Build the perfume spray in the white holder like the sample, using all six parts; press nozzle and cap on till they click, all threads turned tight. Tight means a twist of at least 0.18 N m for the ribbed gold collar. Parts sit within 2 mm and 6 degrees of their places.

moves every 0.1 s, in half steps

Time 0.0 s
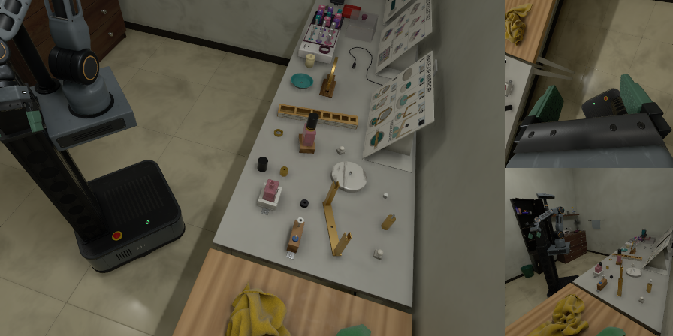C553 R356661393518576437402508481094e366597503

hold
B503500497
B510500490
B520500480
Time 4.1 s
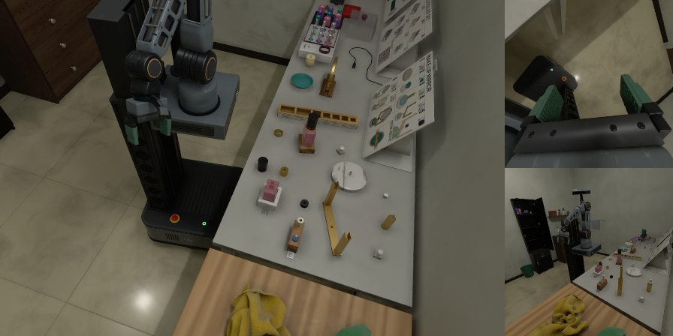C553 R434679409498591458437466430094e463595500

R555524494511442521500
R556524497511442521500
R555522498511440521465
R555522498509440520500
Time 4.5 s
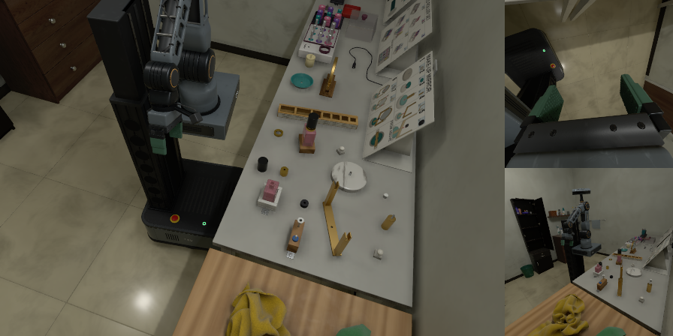C553 R447684408499594466480466408094e460595497

R556522501506440520500
R553520504506440520500
R552520506506440520500
R552520506507440519500
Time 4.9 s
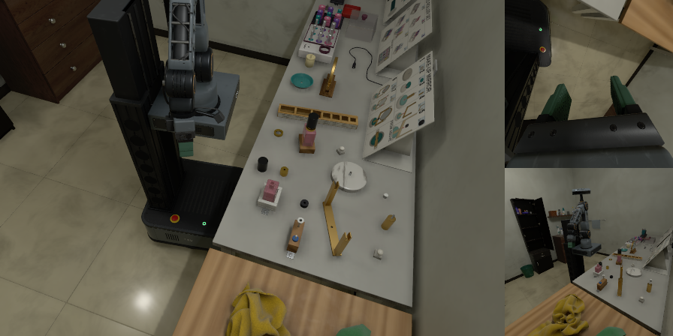C553 R458689409498596470529472408061e459595494

R551518508507440519500
R550518510506440520500
R549518511506440520500
R549518511505440519500
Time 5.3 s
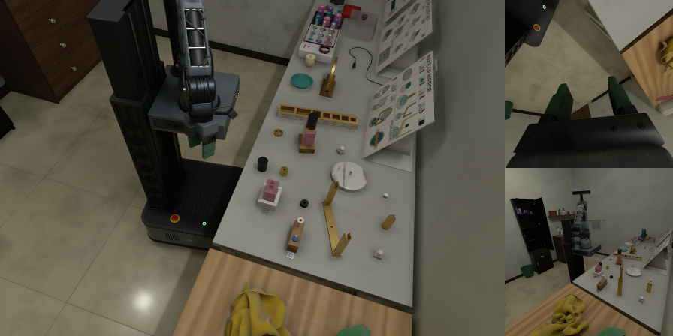C553 R470693411496597474570485430059e459594490

R548516513505438519500
R549516516505438519500
R548518517506440518500
R546518516506440518500
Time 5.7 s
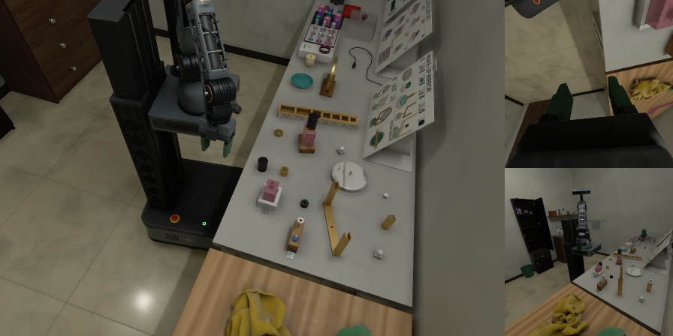C553 R480697414493597475595499469059e460594487

R545516518503440518500
R544514520503440518500
R545516523503438518500
R545516523502438520500
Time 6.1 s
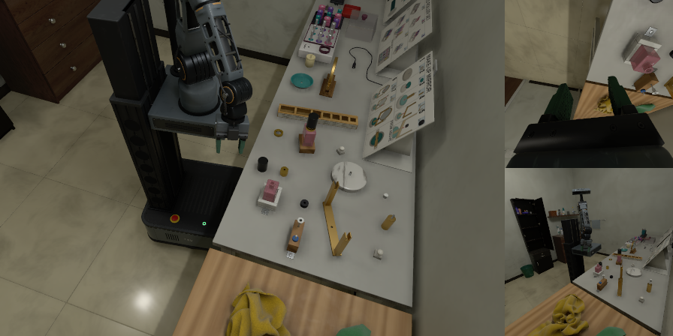C553 R490700418491596474598514515059e462595484

R544514524502440520500
R543514526503440518500
R541516525503440518500
R541514525500440519500
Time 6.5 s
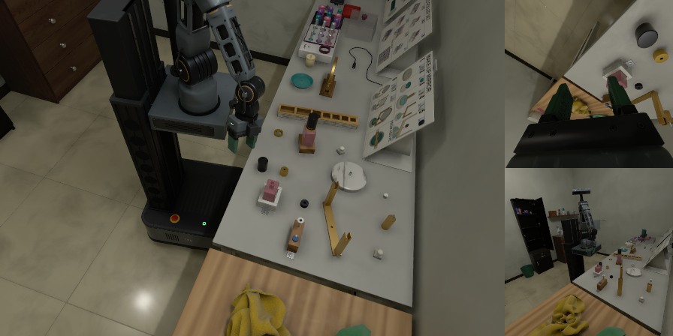C553 R500704423489595471578527557059e466595482

R542514528500438519500
R540514531500438519500
R540516531500440519500
R539516533500440519500
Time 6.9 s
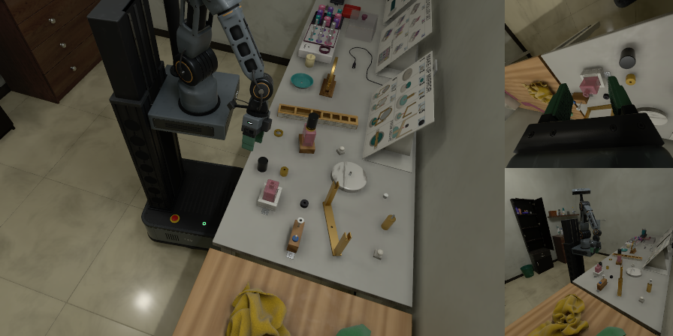C553 R509707430489593465539536585059e470596481

R538514535499440521500
R535514535499440521500
R536514536497440520500
R535516538497438520500
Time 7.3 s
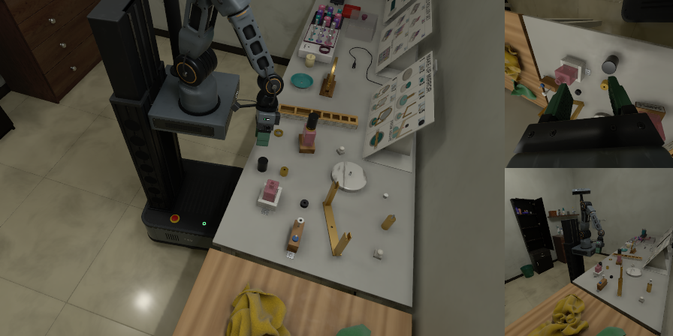C553 R517710438492591460491540591059e475597481

R534516540497440520500
R532516540497440520500
R531516542497440520500
R530516544495440520500
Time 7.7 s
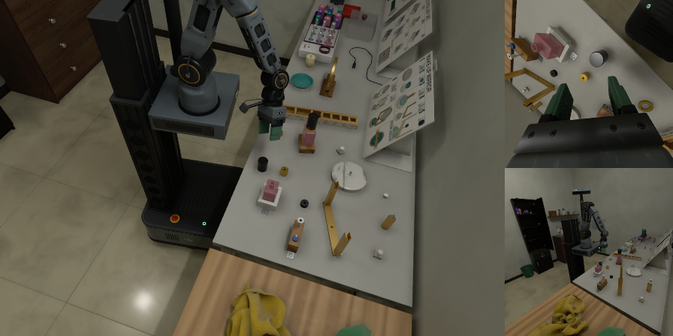C553 R524713447498589455446537576059e481598483

R531516545495440520500
R530518546495440520500
R526520549493440519500
R524520550493440519500
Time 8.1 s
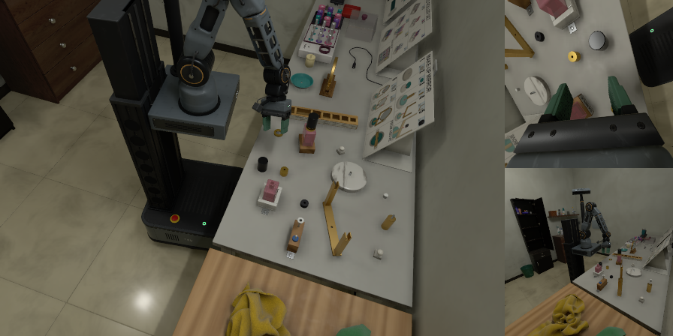C553 R531717457506587451413528541059e487600487

R523522551493440519500
R522524553491438518500
R520526556491440518500
R516532559491440518500
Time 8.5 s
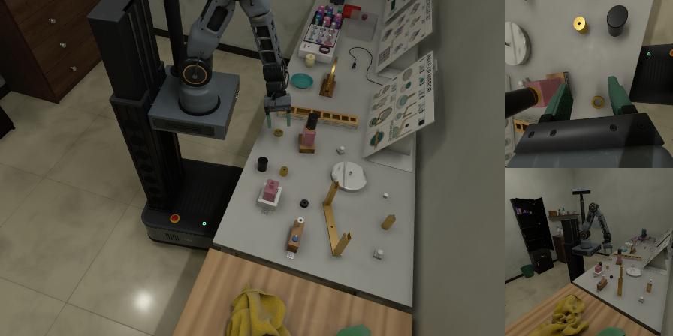C553 R535723469516585450401516495059e493602492

R512536557491440518500
R508544552492446516500
R504548547494456513500
R499544532498470508500
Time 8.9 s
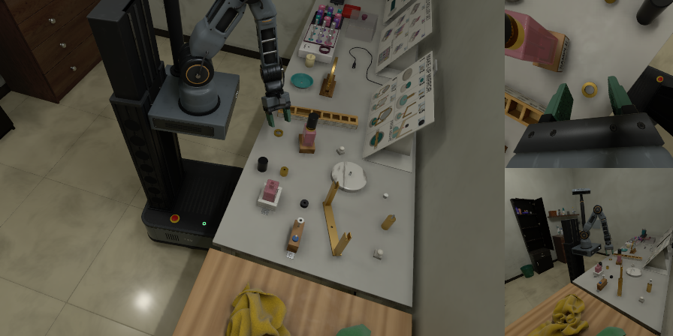C553 R537732481525585453410502456059e502608499

R497534517500484504500
R497520505
hold
hold
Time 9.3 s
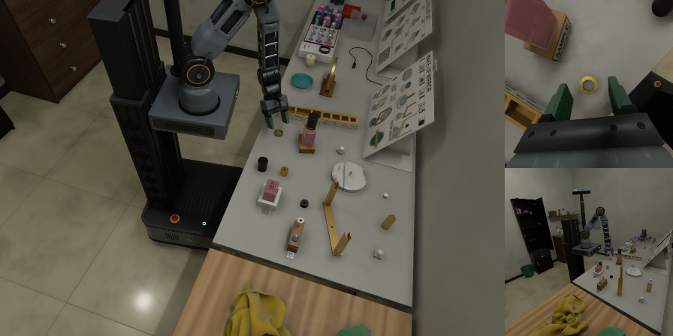C553 R537737483526585455413500450059e506611502

hold
hold
R507516492
R513532487
R514534488
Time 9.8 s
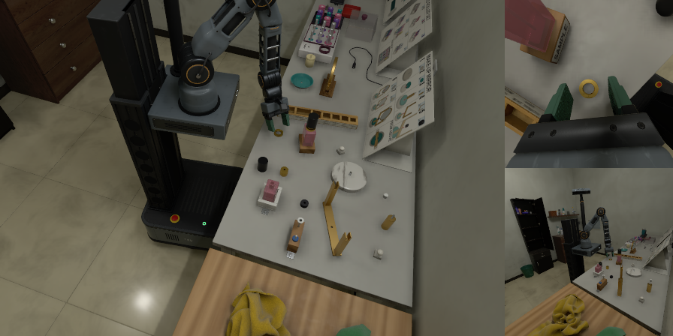C553 R538740481526585455413500450059e510614501

R510528492
R508524495
R507520497
R501512498
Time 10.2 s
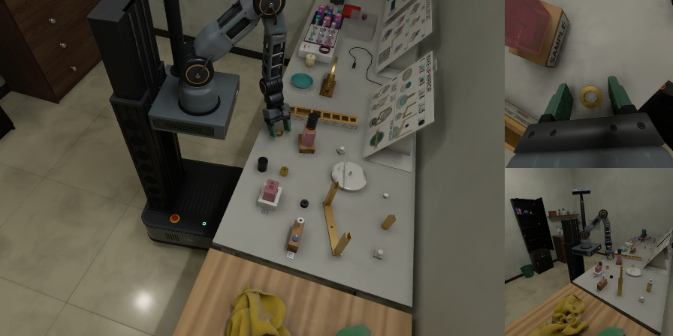C553 R540746480526585455413500450059e515619501

hold
hold
R500500500502500501474
hold
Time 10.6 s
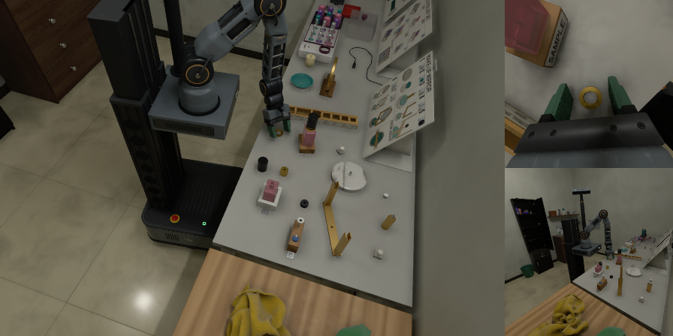C553 R540746480526585455413500450059e515620501

R500500500500500500500
hold
hold
hold
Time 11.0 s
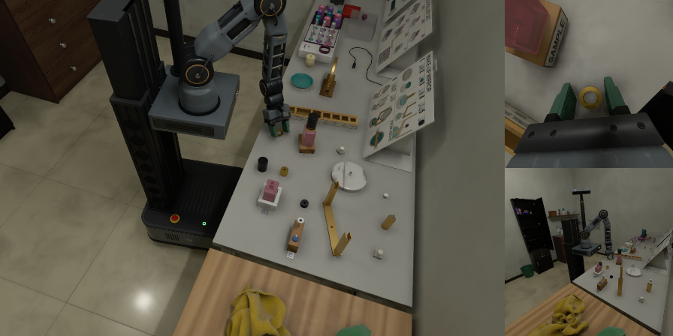C553 R540746480526585455413500450043e515620501

hold
hold
hold
hold
R498478487500502500504
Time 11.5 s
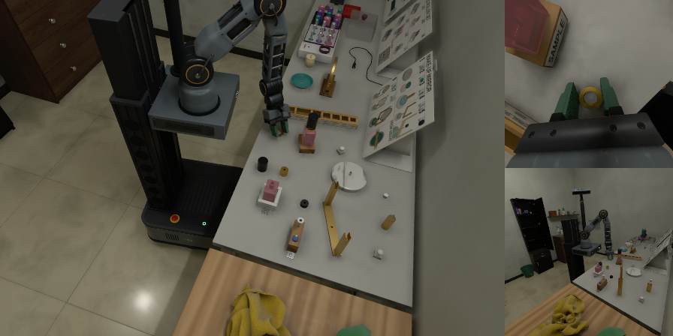C553 R540746480526585455413500450037e515620501

R494456471500506500500
R488446443500512500500
R482450421500518500500
R479456408500520500500
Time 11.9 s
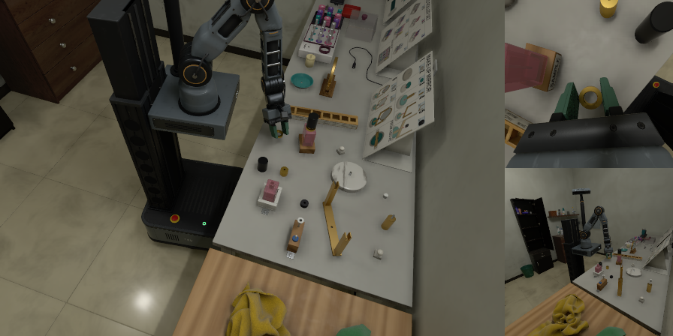C553 R537735466522586453409501459036e507611492

R479460403498520499500
R480462401497520501500
R480464401499522502500
R479464400500522500500
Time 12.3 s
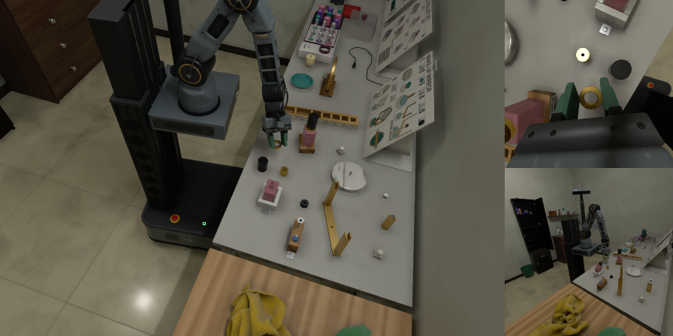C553 R532727444514586450403500474036e497605480

R479464400498522499500
R480464401497522501500
R480464401499522502500
R480466401500520500500
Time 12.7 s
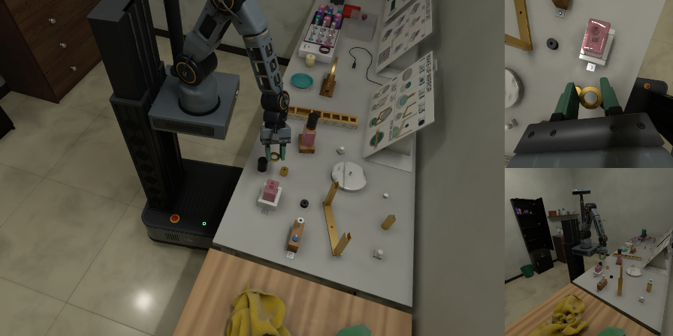C553 R528719423506586449401500490036e490603472

R482474407498520499500
R486488426497516501500
R491502450499510502500
R495506474
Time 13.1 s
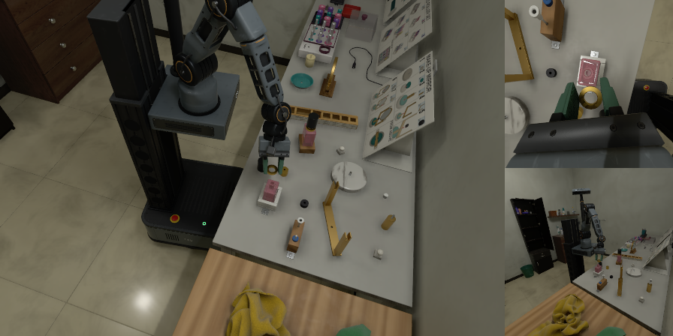C553 R524717409500585448400500500036e488604466

R500502493500502500500
hold
hold
R500500488
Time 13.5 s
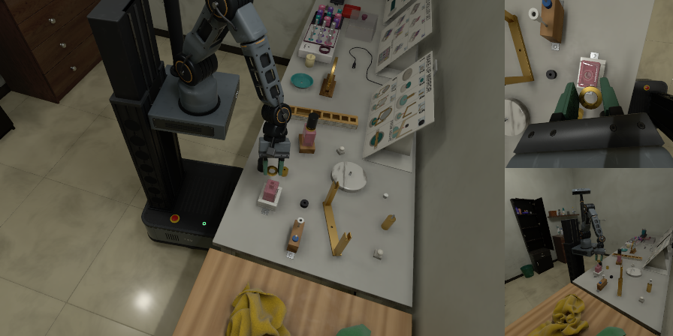C553 R524717408500585448400500500036e488604465

R502502478
R503502469
R502502466
R502504471
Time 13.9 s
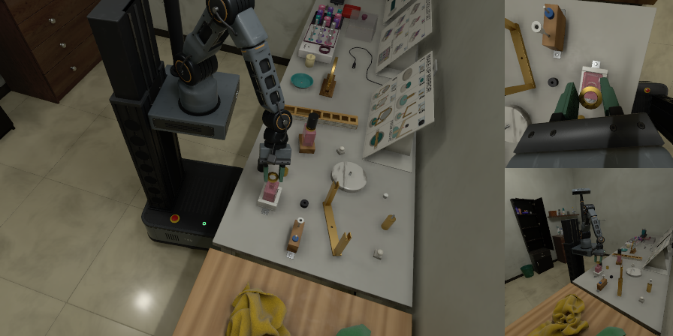C553 R525718402500586448400500500036e489606462

R501508479
R500510488
R500510496
R501510498
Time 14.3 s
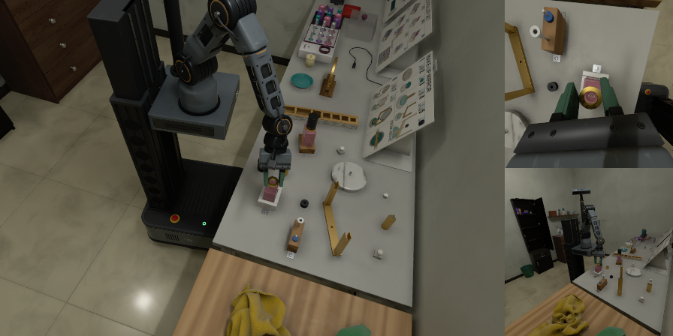C553 R525720399500585448400500500036e490608460

R500512500
R500514500
R500518500
R500518500
